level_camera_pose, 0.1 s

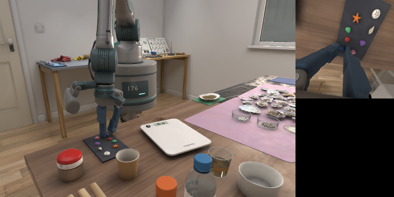R -152 324 622, -6 100 -3, -80 -7 -60, 16. Base. Camera 346, 0 31 95, 100 0 0
R462581405494600497420493440016 B500500500

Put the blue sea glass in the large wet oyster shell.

R462582406
